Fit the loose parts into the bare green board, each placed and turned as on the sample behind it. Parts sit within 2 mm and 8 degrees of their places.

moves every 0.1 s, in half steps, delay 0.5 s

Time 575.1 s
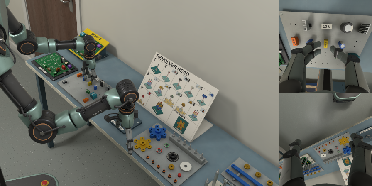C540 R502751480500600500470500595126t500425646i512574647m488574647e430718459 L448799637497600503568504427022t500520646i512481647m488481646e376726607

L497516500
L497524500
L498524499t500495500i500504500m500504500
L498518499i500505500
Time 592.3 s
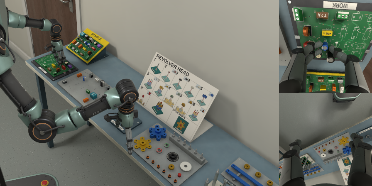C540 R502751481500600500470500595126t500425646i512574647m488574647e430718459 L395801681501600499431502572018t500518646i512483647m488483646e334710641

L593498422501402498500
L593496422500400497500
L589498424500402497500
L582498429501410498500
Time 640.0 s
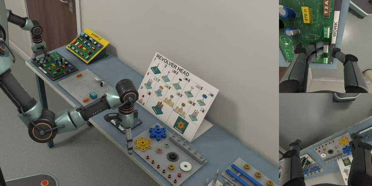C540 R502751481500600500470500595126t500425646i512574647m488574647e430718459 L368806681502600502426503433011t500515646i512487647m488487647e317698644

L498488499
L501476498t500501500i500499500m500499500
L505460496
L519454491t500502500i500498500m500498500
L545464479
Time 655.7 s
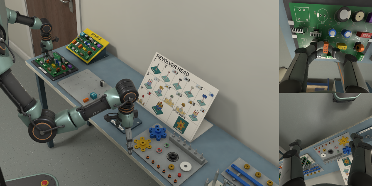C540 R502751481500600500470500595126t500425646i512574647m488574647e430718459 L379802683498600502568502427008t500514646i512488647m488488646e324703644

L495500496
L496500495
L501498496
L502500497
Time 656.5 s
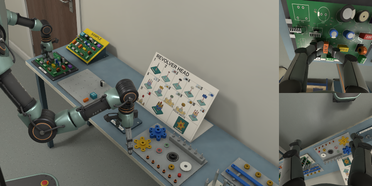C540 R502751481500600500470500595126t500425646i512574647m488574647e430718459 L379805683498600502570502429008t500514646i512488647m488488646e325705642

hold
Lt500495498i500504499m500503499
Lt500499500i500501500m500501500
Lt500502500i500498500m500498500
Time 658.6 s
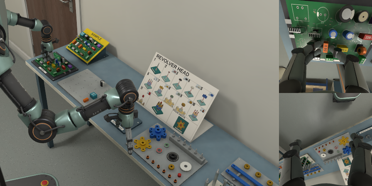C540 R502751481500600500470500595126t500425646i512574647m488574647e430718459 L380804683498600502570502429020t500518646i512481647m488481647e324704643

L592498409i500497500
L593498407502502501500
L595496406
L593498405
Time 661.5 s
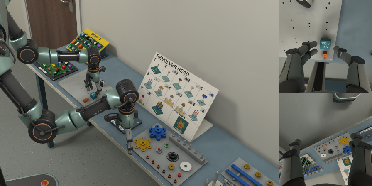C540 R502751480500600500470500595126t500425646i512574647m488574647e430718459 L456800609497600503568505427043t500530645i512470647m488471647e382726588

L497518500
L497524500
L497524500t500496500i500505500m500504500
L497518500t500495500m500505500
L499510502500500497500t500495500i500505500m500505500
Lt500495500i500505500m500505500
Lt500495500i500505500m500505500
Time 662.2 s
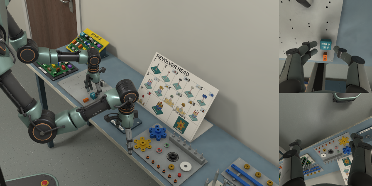C540 R502751480500600500470500595126t500425646i512574647m488574647e430718459 L456802609497600503568505427043t500530645i512470647m488471647e382726588

Lt500498500i500505500m500505500
Lt500498499i500502499m500502499
Lt500495498i500504498m500503498
L497490500t500491497i500506498m500505498
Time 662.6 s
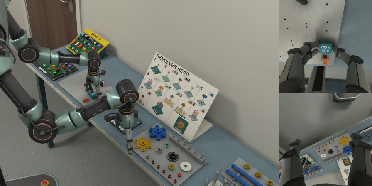C540 R502751480500600500470500595126t500425646i512574647m488574647e430718459 L456806609497600503568504427034t500526645i512475647m488475647e383725589

L496478502t500490497m500506498
L491458508
L482442521
L463444547t500492498i500507498
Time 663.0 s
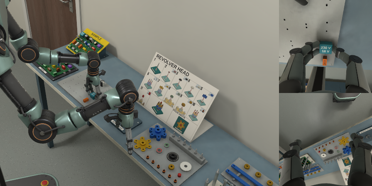C540 R502751480500600500470500595126t500425646i512574647m488574647e430718459 L456806609498600503568504427030t500525646i512477647m488477647e382726589

L444456573
L429478592
L424490603
L422498606
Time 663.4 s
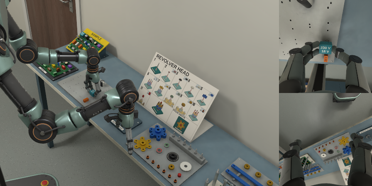C540 R502751480500600500470500595126t500425646i512574647m488574647e430718459 L455800610498600503568504427028t500523645i512477647m488477646e381726588

L419498607
L420498605
L420498605
L419498607498500499500
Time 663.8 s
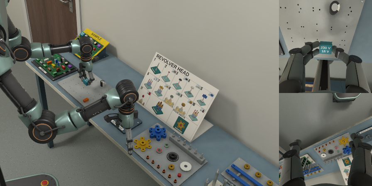C540 R502751480500600500470500595126t500425646i512574647m488574647e430718459 L443793626498600503568504427029t500523645i512478647m488477646e370729597

L420498605
L420498605
L420498605
L420498605
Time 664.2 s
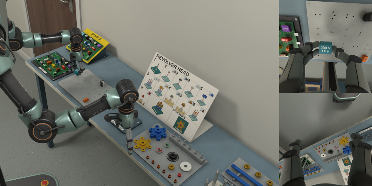C540 R502751481500600500470500595126t500425646i512574647m488574647e430718459 L427793648498600503568504427029t500523645i512478646m488477646e356727615

L420498605
L422498602
L421500601
L427508595
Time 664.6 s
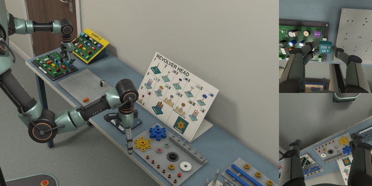C540 R502751481500600500470500595126t500425646i512574647m488574647e430718459 L409793672498600502568502427029t500523645i512478646m488477646e341715637

L438518581
L456530557500500500500
L473536533
L489530512
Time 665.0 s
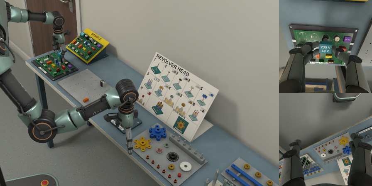C540 R502751481500600500470500595126t500425646i512574647m488574647e430718459 L395793692498600502568502427029t500523645i512478646m488477646e336707645

L496518499
hold
hold
hold
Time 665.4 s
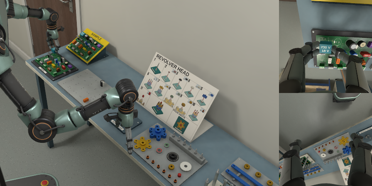C540 R502751481500600500470500595126t500425646i512574647m488574647e430718459 L383799708499600501568502427029t500523645i512478646m488477646e343704649

hold
hold
hold
hold
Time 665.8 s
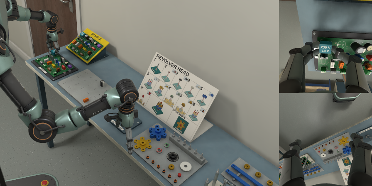C540 R502751481500600500470500595126t500425646i512574647m488574647e430718459 L383802708499600502568502427029t500523645i512478646m488477646e345705648

L501496496
hold
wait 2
L497502498
L498508496500498500500
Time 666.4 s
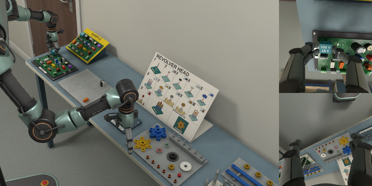C540 R502751481500600500470500595126t500425646i512574647m488574647e430718459 L383802708498600502568502427029t500523645i512478646m488477646e345705648

L500508497
L500504500
L497500500
L494500498
L495498496
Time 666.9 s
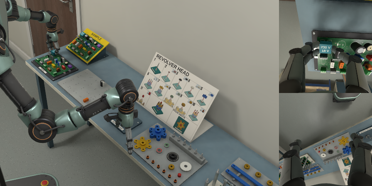C540 R502751481500600500470500595126t500425646i512574647m488574647e430718459 L383803708498600502568502427029t500523645i512478646m488477646e345705648

L496496495
L499498494
L501498496
L500500497
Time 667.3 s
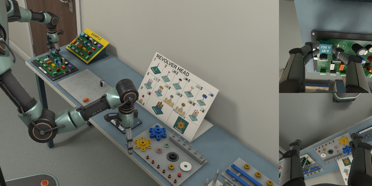C540 R502751481500600500470500595126t500425646i512574647m488574647e430718459 L383804708498600501569502428028t500523645i512478646m488477646e348706647

L498502499
hold
hold
hold
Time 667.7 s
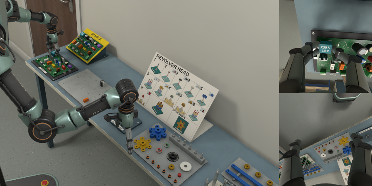C540 R502751481500600500470500595126t500425646i512574647m488574647e430718459 L383804707498600502569502428028t500523645i512478646m488477646e347706647

Lt500493498i500505499m500504499
Lt500498500i500502500m500501500
Lt500501500i500499500m500499500
Lt500502500i500498500m500498500
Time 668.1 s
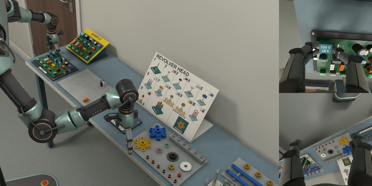C540 R502751481500600500470500595126t500425646i512574647m488574647e430718459 L383805707498600502569502428028t500523645i512478646m488478646e348706647

Lt500503500i500497500m500497500
Lt500503500i500497500m500497500
Lm500498500
Li500498500
hold
L498488499m500499500
L498478499t500499500i500501500m500500501
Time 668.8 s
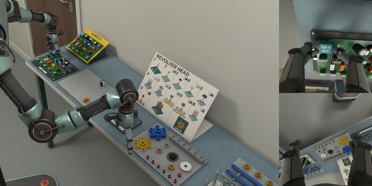C540 R502751481500600500470500595126t500425646i512574647m488574647e430718459 L383805707498600501569502428034t500526646i512475647m488475646e348706647

L500462497m500501500
L506452492500502500500t500497500i500503500m500503500
L522460477500510500500t500496499i500503499m500503499
L544476458500518500500t500497500i500503500m500503500
L572490433500526500500t500497500m500502500
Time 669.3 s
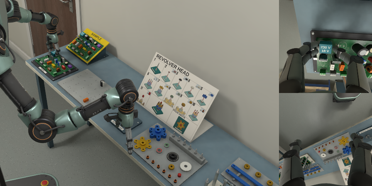C540 R502751481500600500470500595126t500425646i512574647m488574647e430718459 L383804707498600502569502428038t500528646i512473647m488473646e346706648

L591496418500532500500t500499500
L601498410500536500500
L605496408500538500500t500501500
L605496406500540500500
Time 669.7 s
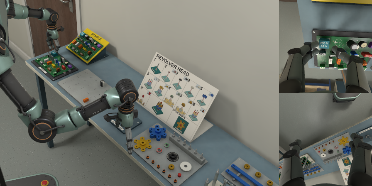C540 R502751481500600500470500595126t500425646i512574647m488574647e430718459 L385797706498600502567503426033t500525645i512475647m488475646e340704649

L607498405501540498500
L605498406501538498500
L606498407500538500500
L607498405500540500500
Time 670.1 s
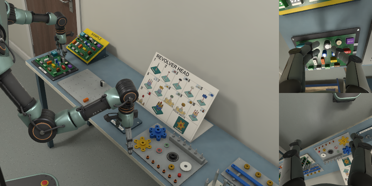C540 R502751481500600500470500595126t500425646i512574647m488574647e430718459 L402796691499600502549503413029t500523645i512477647m488477646e344710643

L607498405500540500500
L605498406503540500500
L603498407503538500500
L593498415500536500500
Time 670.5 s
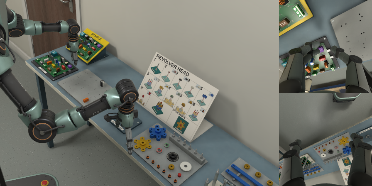C540 R502751481500600500470500595126t500425646i512574647m488574647e430718459 L424796672500600503524503403030t500524645i512477647m488477646e356719631

L583498425500532500500
L558502448501522498500
L533506469501512498500
L511508488498506499500
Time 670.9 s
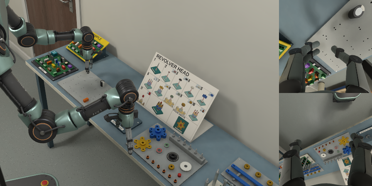C540 R502751481500600500470500595126t500425646i512574647m488574647e430718459 L447796652500600504495504400030t500524645i512477647m488477646e375723617

L501506496
L496504502
hold
hold
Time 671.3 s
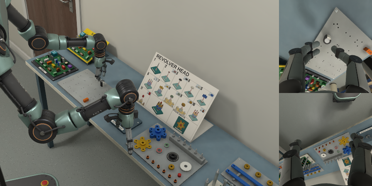C540 R502751480500600500470500595126t500425646i512574647m488574647e430718459 L464796637501600505473505404030t500524645i512477647m488477646e390719607

hold
hold
hold
L494498501
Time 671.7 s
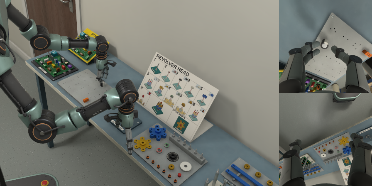C540 R502751481500600500470500595126t500425646i512574647m488574647e430718459 L466798636501600504471504404030t500524645i512477647m488477646e392718607

L493498502
hold
L497498500
hold
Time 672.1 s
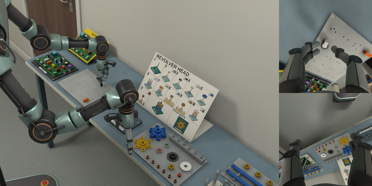C540 R502751480500600500470500595126t500425646i512574647m488574647e430718459 L466798636501600504471504404030t500524645i512477647m488477646e392718607

hold
L498508499
L498518499
L498524499
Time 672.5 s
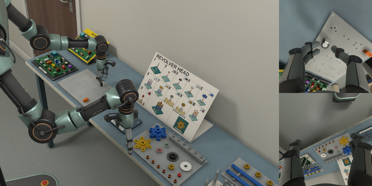C540 R502751480500600500470500595126t500425646i512574647m488574647e430718459 L465798636501600504471504404030t500524645i512477647m488477646e392719607

L500524500t500496500i500504500m500504500
L499518502t500495500i500505500
L497510500i500505500m500505500
Lt500495500i500505500m500505500
Lt500495500i500505500m500505500
Lt500501500i500505500m500505500
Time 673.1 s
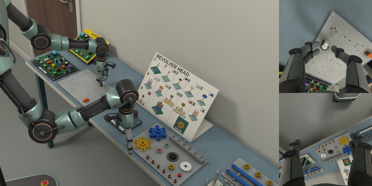C540 R502751480500600500470500595126t500425646i512574647m488574647e430718459 L465801636501600504471504404030t500524645i512477647m488477646e393718607

Lt500498499i500502499m500501499
Lt500495498i500503499m500503499
L496490499t500490497i500504498m500504498
L493478502500502500500t500490497i500505498m500506498
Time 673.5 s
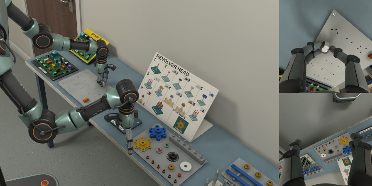C540 R502751481500600500470500595126t500425646i512574647m488574647e430718459 L466804636501600504471504404020t500519645i512482647m488482647e395717608

L484458511500514500500i500506498m500507498
L472444521500530500500i500507498
L453444537500554500500
L435456554500574500500i500505498m500508497
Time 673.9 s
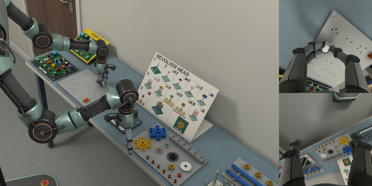C540 R502751480500600500470500595126t500425646i512574647m488574647e430718459 L466804636501600504471504404018t500519646i512484647m488483647e395717608

L424476563499588502500
L420490568499594502500
L419498569499598502500i500501500m500510497
L420498568500598500500
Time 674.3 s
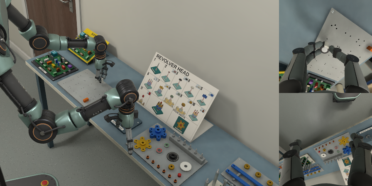C540 R502751480500600500470500595126t500425646i512574647m488574647e430718459 L462795639502600504457504410016t500517645i512485646m488483647e386721609

L418498567500598500500
L418498567500598500500
L417498568500600500500
L417500568500598500500
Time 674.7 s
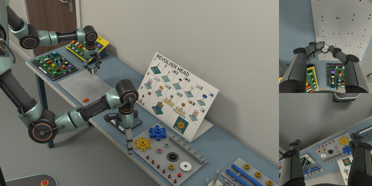C540 R502751480500600500470500595126t500425646i512574647m488574647e430718459 L449791650503600502417504445015t500517645i512487646m488482647e374723617

L421500566500596503500
L421498566502598501500
L418498567500600500500
L416498567500600500500
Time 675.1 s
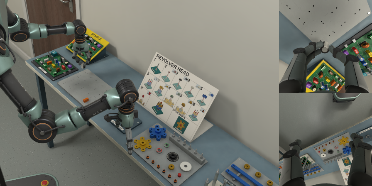C540 R502751481500600500470500595126t500425646i512574647m488574647e430718459 L430791666504600499402504521015t500517645i512487646m488482647e356719632

L418498567500598500500
L422500565503594500500
L431508556503584500500
L445518544500570500500
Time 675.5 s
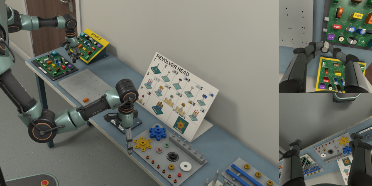C540 R502751481500600500470500595126t500425646i512574647m488574647e430718459 L416791678502600498431503572015t500517645i512487646m488482647e349714639

L463530527500546500500
L480536513502524501500
L493530502502510501500
L498518499
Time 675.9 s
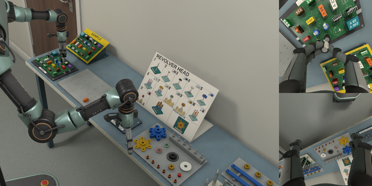C540 R502751481500600500470500595126t500425646i512574647m488574647e430718459 L398792694500600498500502600015t500517645i512487646m488482647e340705647

hold
L498500496
hold
hold
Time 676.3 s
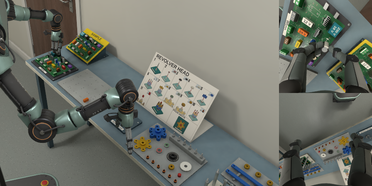C540 R502751481500600500470500595126t500425646i512574647m488574647e430718459 L391797699499600497527503596015t500517645i512487646m488482647e342706647

hold
Lm500511496
hold
L501496496
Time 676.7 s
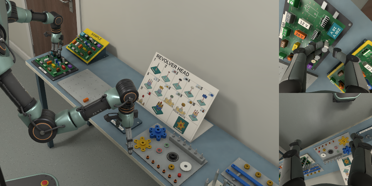C540 R502751481500600500470500595126t500425646i512574647m488574647e430718459 L391800699499600498529502596015t500517645i512487646m488482647e344707646

hold
hold
L498498499
hold
L498500499501504498500
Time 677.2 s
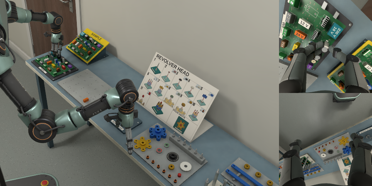C540 R502751481500600500470500595126t500425646i512574647m488574647e430718459 L391800699499600498529502596015t500517645i512487646m488482647e344707646

L500506497500510500500
L498510499500510500500
L497508500
L496508499
L498506496
L499506494
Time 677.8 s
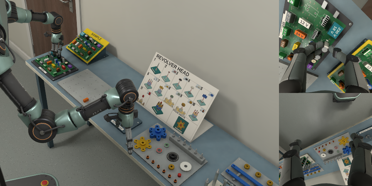C540 R502751481500600500470500595126t500425646i512574647m488574647e430718459 L392800699499600498530502595015t500517645i512487646m488482647e344707646

L500508497i500500501m500510497
L500508500
L500508500
L497508500
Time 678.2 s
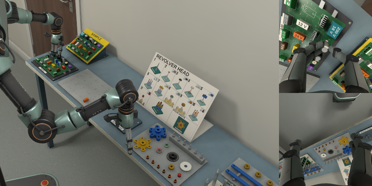C540 R502751480500600500470500595126t500425646i512574647m488574647e430718459 L391801699499600498534502594015t500517645i512487646m488482646e346708646

L495512496i500502499
L495512496
hold
hold
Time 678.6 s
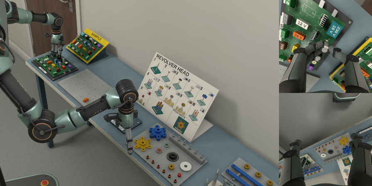C540 R502751481500600500470500595126t500425646i512574647m488574647e430718459 L392801699499600498534502594015t500516645i512486647m488482646e346708646

hold
hold
L497494498
L497488498
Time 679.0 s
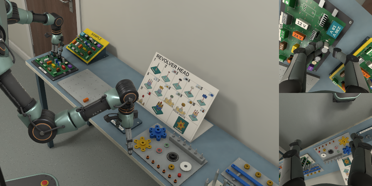C540 R502751480500600500470500595126t500425646i512574647m488574647e430718459 L392802699499600498534502594015t500516645i512486646m488482646e347708645

L497486500
L497488500
hold
L498496496
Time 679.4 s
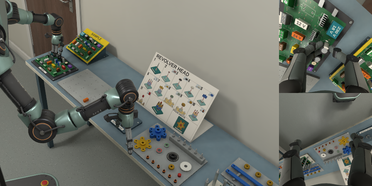C540 R502751481500600500470500595126t500425646i512574647m488574647e430718459 L392803699499600498534502594015t500516645i512486646m488482646e347708645

hold
hold
L497504498500504500500
L494510498500508500500
